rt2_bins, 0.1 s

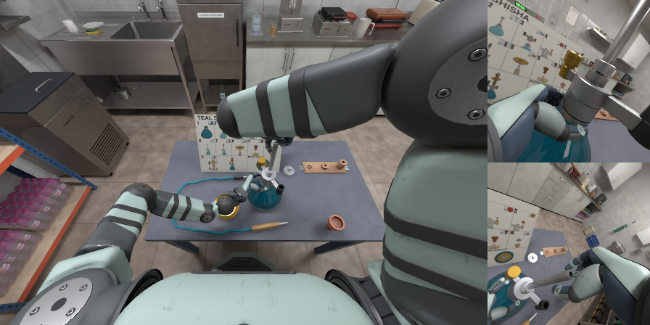R 452 -98 1079, -1 -2 -100, 50 -87 1, 20, tips 13 16 104, 12 62 105, 5 36 62, -8 34 55. L 453 -95 847, 9 -97 -22, -100 -9 0, 50, tips 14 -11 104, 17 -70 106, 4 -76 105, -10 -85 102. Base. Head 0 55. Camera 126 2 1459, 57 0 -82, 0 -100 0

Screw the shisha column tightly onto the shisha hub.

0 128 128 128 128 128 154 190 128 128 128 128 128 128 128 128 128 128 128 128 128 128 128 128 128 128 144 128 128 128 128 128 128 128 128 128 128 128 128 128 128 128 128 128
